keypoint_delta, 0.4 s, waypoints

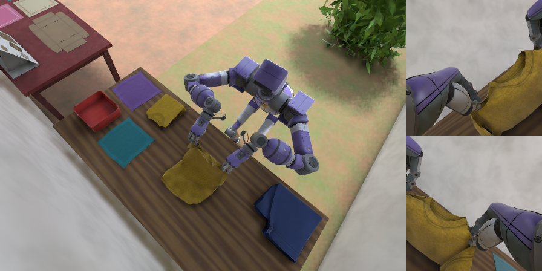R 15 1006 456, -26 87 -41, -48 -49 -73, 0, tips 14 40 124, 22 51 126, 4 48 126, -12 47 121. L 168 1007 318, -37 88 -31, 68 48 55, 0, tips 16 -40 124, 22 -52 126, 7 -49 126, -12 -46 122. Base. Camera 1196, 5 89 44, 100 -6 0

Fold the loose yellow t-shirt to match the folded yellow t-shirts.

R524538522514510524512515522t505533483i496479490m501490495r500500500 L519539525522509518521514516t504467482i497520490m498512493 B500500500
